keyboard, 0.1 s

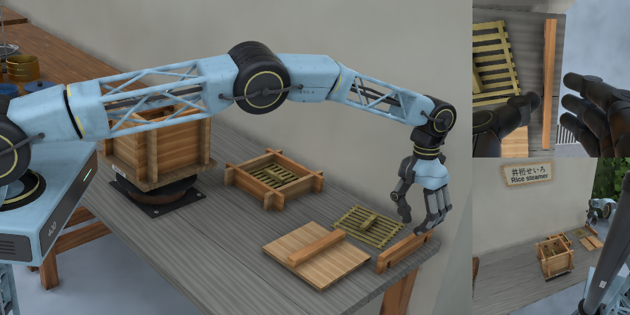R 503 742 1135, 7 99 -8, 66 -10 -74, 26, tips 0 -26 176, 30 24 178, 0 24 178, -30 24 178. Base. Camera 847, 3 46 89, 100 -6 0

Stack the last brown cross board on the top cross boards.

> f2 x1
